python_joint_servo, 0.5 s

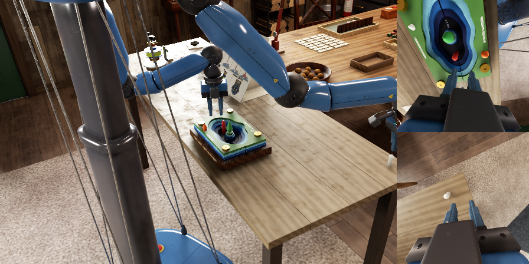R joints 51 33 61 2 -86 -14, 447 -663 100, 11 -8 -99, -60 -80 0, 30. L joints -46 2 108 0 -110 -95, 331 -45 111, 0 0 -100, -63 78 0, 28. Torso joints 777. Base. Camera -643 -820 830, 63 56 -54, 63 -78 -8
right.servo_j([0.896, 0.579, 1.060, 0.031, -1.508, -0.251])
right.gripper.move(0.030)
left.servo_j([-0.803, 0.034, 1.891, 0.003, -1.921, -1.662])
left.gripper.move(0.028)
torso.move(0.777)
base.move(0.000, 0.000, 0.000)

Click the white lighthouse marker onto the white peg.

right.servo_j([0.795, 0.583, 0.978, 0.013, -1.371, -0.071])
left.servo_j([-0.680, -0.050, 1.959, -0.002, -1.908, -1.664])
